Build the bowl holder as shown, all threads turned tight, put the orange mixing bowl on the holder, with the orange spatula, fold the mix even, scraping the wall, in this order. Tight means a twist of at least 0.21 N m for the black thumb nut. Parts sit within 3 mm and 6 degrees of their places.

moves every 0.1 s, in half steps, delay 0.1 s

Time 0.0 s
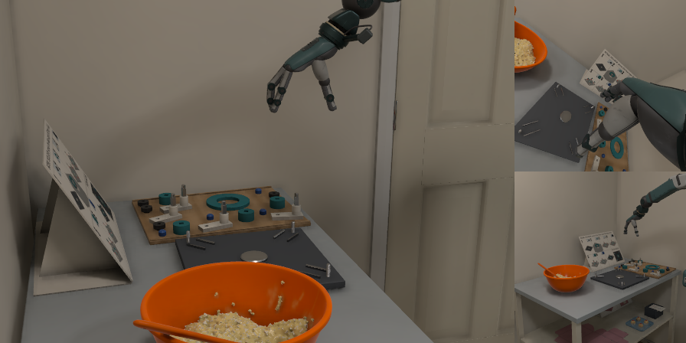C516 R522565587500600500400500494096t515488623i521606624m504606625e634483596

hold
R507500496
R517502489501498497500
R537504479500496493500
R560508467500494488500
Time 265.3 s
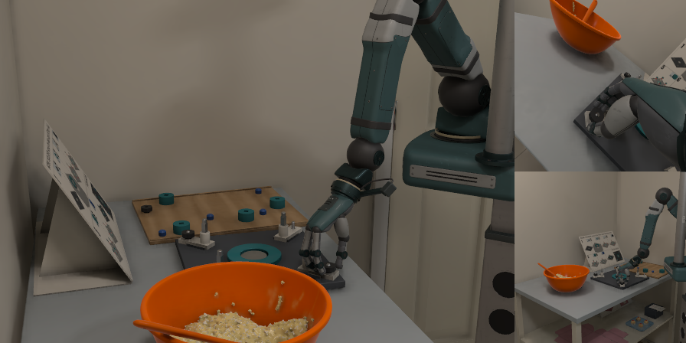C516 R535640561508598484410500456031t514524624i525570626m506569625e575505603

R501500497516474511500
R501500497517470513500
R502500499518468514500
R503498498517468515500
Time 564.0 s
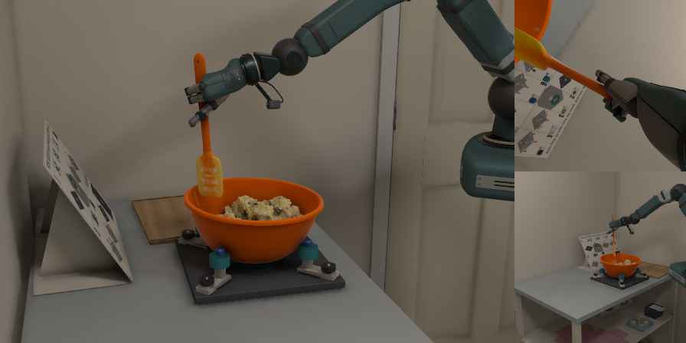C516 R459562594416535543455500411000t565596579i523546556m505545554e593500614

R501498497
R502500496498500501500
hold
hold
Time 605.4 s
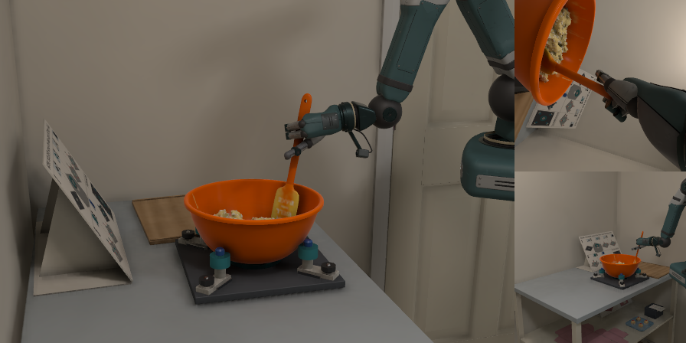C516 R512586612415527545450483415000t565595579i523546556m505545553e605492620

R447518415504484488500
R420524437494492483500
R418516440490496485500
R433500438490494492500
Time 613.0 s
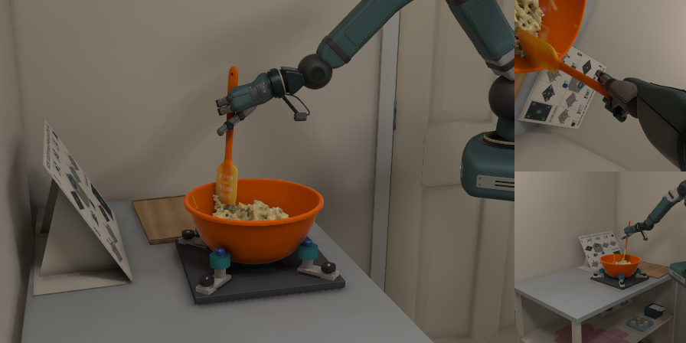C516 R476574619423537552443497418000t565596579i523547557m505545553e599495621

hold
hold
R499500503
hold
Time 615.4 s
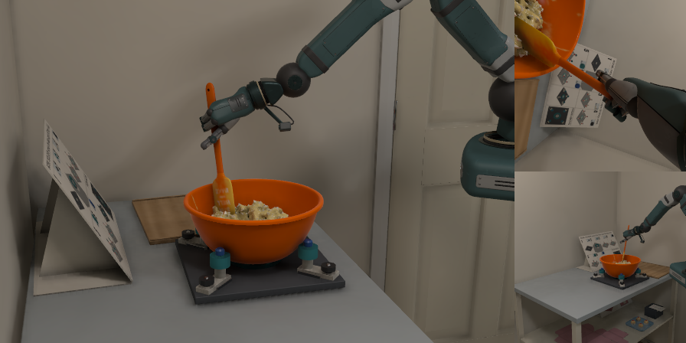C516 R466587623434555552435494424000t564596579i523547557m505545553e589502623

R444530415509484485500
R454514404514478489500
R468502395518476496500
R483496390518474503500
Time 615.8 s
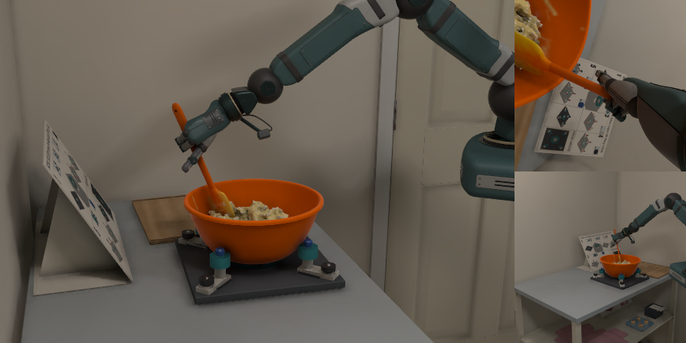C516 R454593602433558547447508415000t565596580i523546556m505545554e579514615

R502492386516472507500
R516490391515474509500
R540492409511478517500
R566496435502484522500
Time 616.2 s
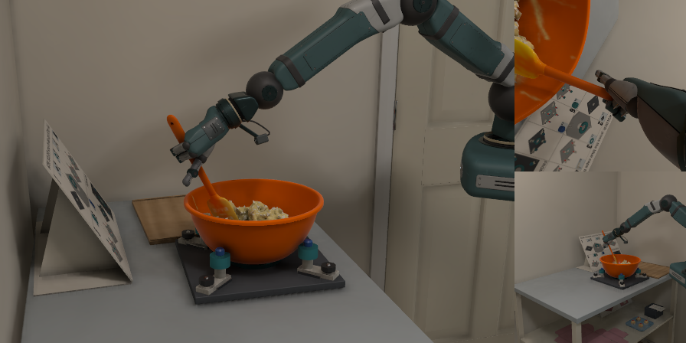C516 R456591582423550541462516409000t565596580i523546556m505545555e579515609

R591500469497490525500
R605506503493496526500
R604504534490502522500
R593500558489508516500
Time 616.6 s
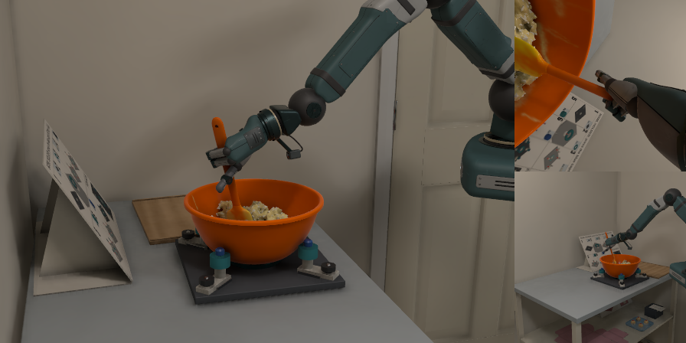C516 R475591577413536534467508406000t565596580i523546556m505545554e588506607

R577490574487512510500
R564476580488514507500
R546448563493510507500
R532424536496506505500
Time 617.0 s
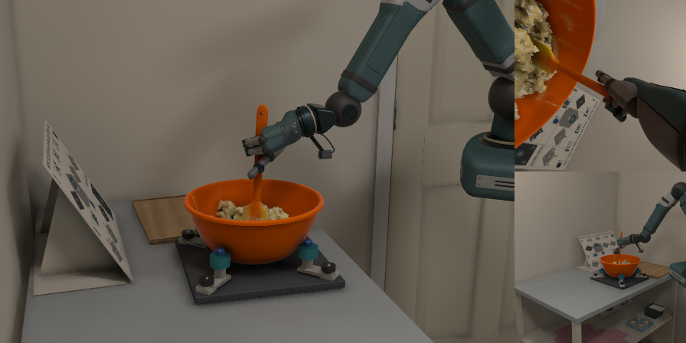C516 R490587591413532537460498408000t564596580i523547557m505545553e596498612

R521428496501498502500
R518446461503492501500
R513470426504486500500
R513486404504482500500
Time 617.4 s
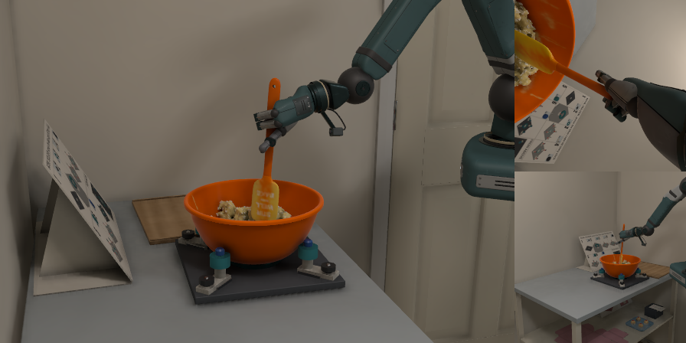C516 R495574588411530535463497407000t564596580i523547557m505545553e608491614

R516494393506480499500
R519498391506478499500
R522504399513478501500
R528516416517480504500
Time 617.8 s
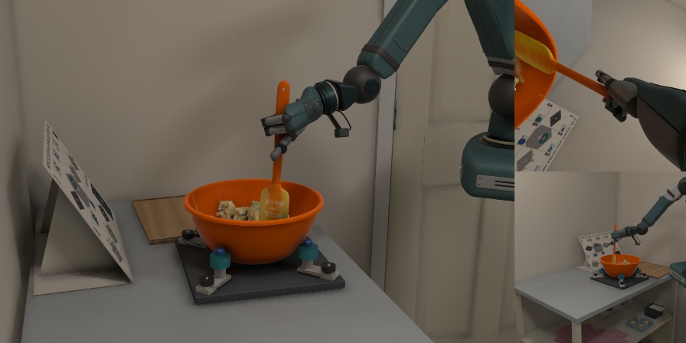C516 R498573564406528521479503402000t564596580i523547557m505545553e609491608

R540538454518484510500
R549554495514490515500
R550552542505500516500
R546540577494510513500
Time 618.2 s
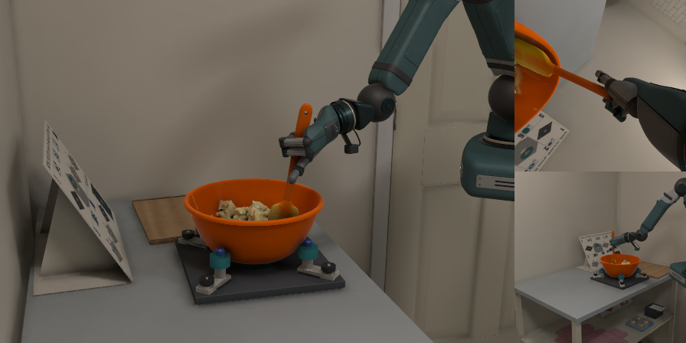C516 R506581560403519516486512402000t564596580i523546556m505545553e607493605

R536524600485516510500
R526514609480522506500
R513508615478524502500
R505506617478526499500
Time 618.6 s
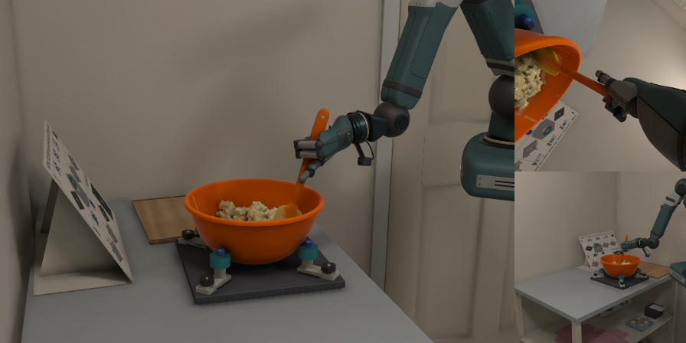C516 R513585580404515525474500403000t564596580i523547557m506544553e605493608

R496504618481528496500
R487506614483528492500
R457514590488524489500
R429522561493518485500
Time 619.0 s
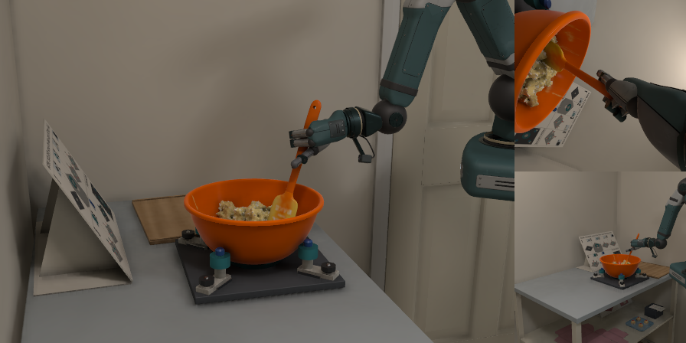C516 R512586602411524539457486411000t563598578i523547557m506544553e604493615

R406522523500510486500
R399518493506502487500
R408506458510494489500
R421494434514488492500
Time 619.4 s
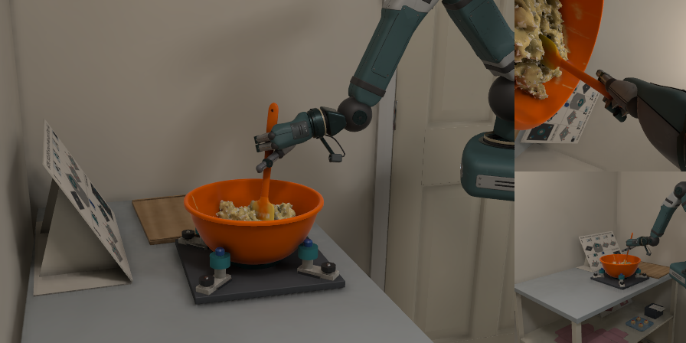C516 R493591605416533544451490413000t564597579i523547557m505545553e596497617

R434472428513488494500
R445450435510490494500
R464426457506494494500
R481418477
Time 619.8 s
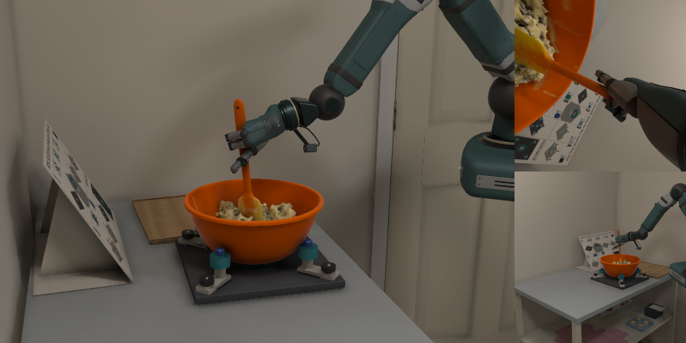C516 R479584592415534539458500409000t565596580i523547556m505545554e594499613

R494444490
R497478495499500498500
hold
hold
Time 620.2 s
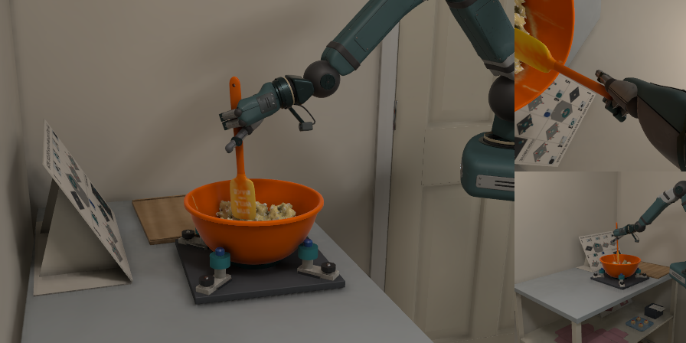C516 R478575590415536539459501409000t565596580i523547556m505545554e599496613

R503500501498500501500
hold
hold
R522494536498506501500
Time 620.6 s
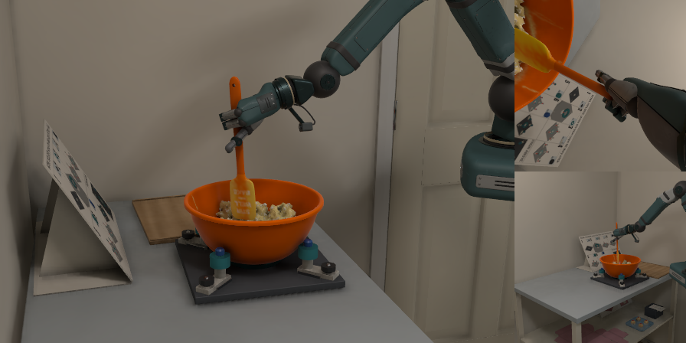C516 R478575590415535539459500409000t565596580i523547556m505545554e599496613

R546486573498512504500
R558482596496514505500
R554486598495516503500
R550490599495518503500
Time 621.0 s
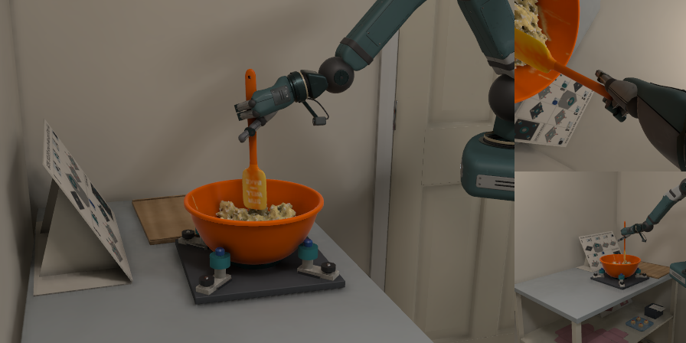C516 R487572604417534544452497412000t565596580i523547556m505545554e605492617

R549492601495520503500
R547494605492522503500
R534502604487524501500
R499528588480522498500
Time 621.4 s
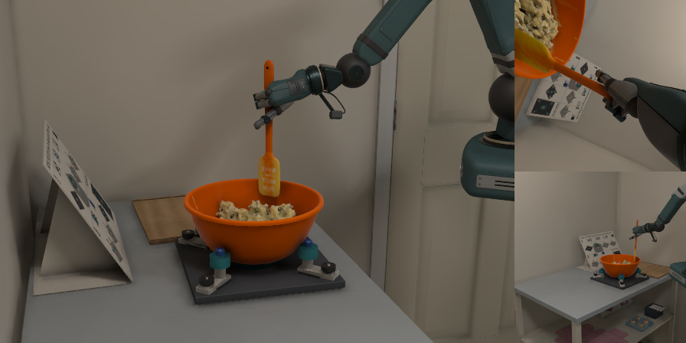C516 R497571624423535554440492420000t565596580i523547556m505545554e614488623

R460552568476520496500
R425558542478514490500
R408548520483508485500
R401532493491502482500
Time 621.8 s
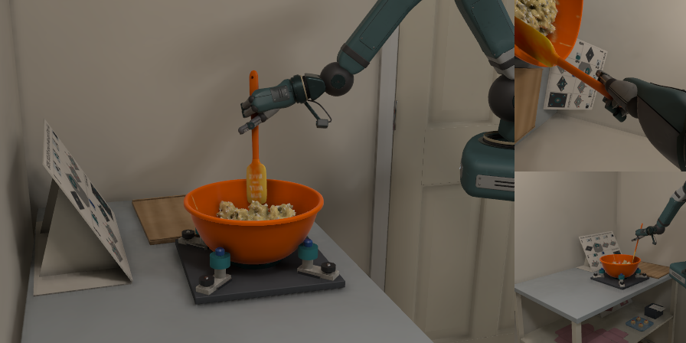C516 R487581635432548556430483430000t564597579i523547557m505545553e604492626

R399524474497496480500
R404520452504490483500
R413518432509484487500
R427516418513480490500
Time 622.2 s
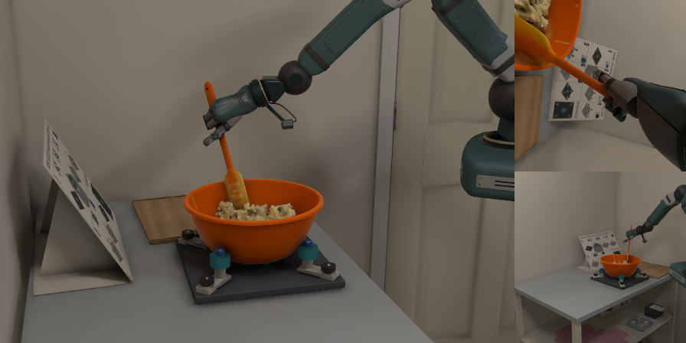C516 R468587628438558553431491428000t564596579i523547557m505545554e590501625

R438514409514480492500
R454514399515478493500
R472514395515476498500
R509514398514476508500
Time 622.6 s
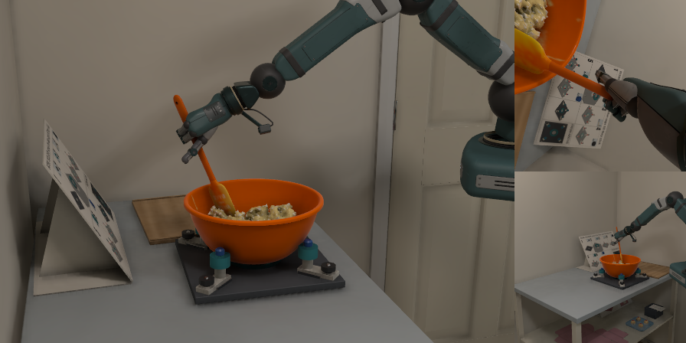C516 R456590609434557549443504418000t565596580i523547556m505545554e581510618

R544512404514476515500
R572508415509478522500
R585504425504480526500
R586498430498484527500
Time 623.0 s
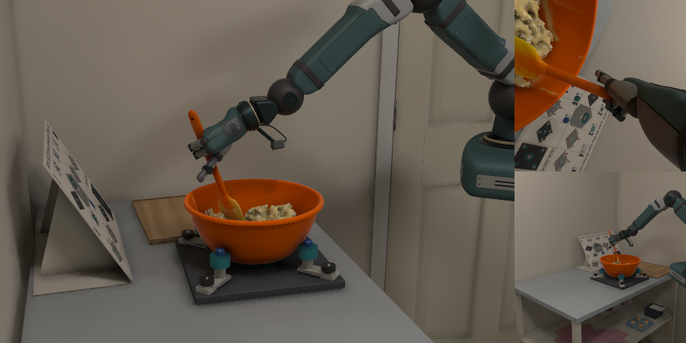C516 R465591590421545541457507410000t565595580i523546556m505545554e584509612

R581494433493486526500
R557494443492488517500
R533496465
R522502517497502502500
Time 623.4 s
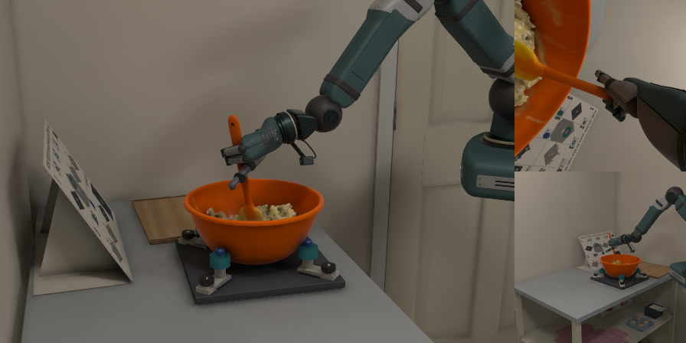C516 R479590577411533532466500406000t565595580i523546556m505545555e590504607

R528510563497510502500
R530508590497514502500
R530506597498516501500
R528500598500516500500
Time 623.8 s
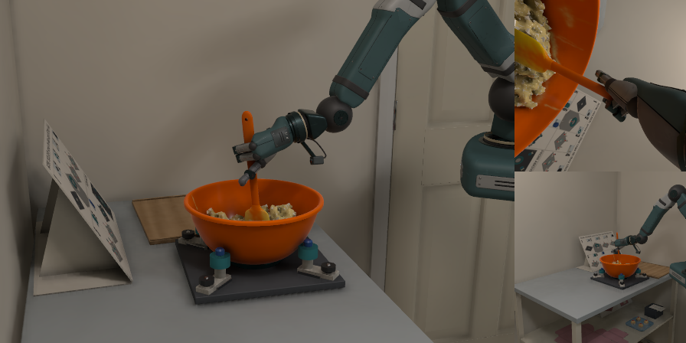C516 R485591589413533537460498408000t565596580i523547556m505545554e592501610

R528494598500516500500
R534488592500516500500
R541488573502512499500
R550490520504500500500
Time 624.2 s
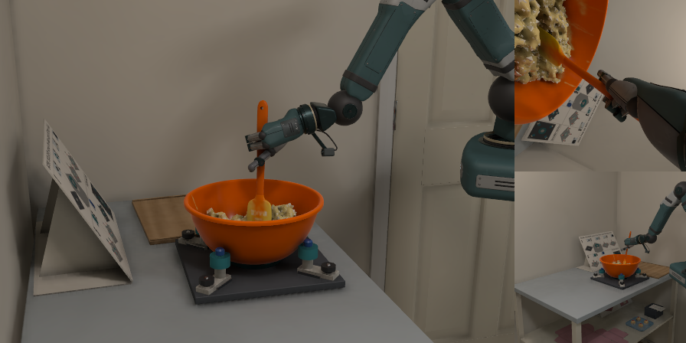C516 R492590608418534546450496413000t562598578i523547557m506544553e597497617

R549494465504490500500
R523504427504484500500
R493512413503482498500
R472512407503482498500
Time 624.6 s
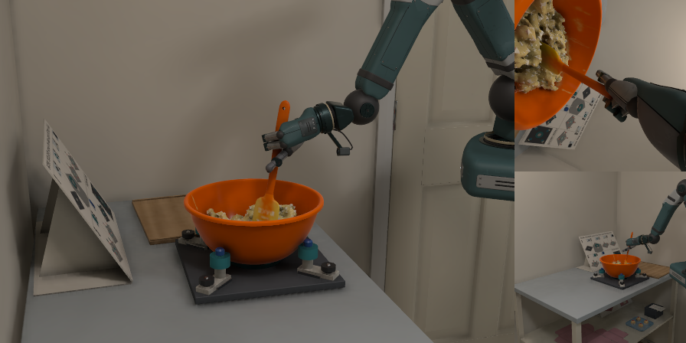C516 R499589600415533541456497410000t564596579i523547557m506544552e601494616

R470504403502484499500
R473494401499484498500
R471488405499486498500
R450488432
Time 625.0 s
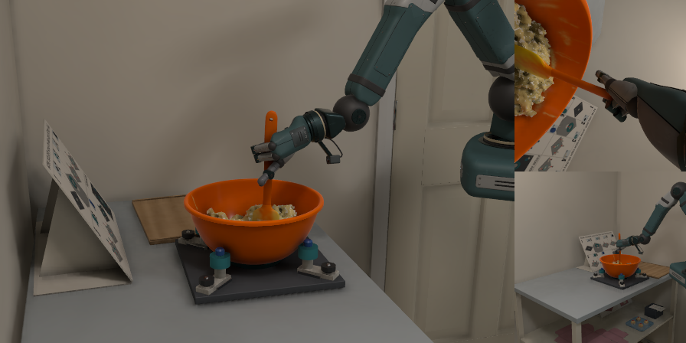C516 R492590581411533532466499406000t564596580i523546556m505545553e597498610

R434496463
R452498483
hold
hold
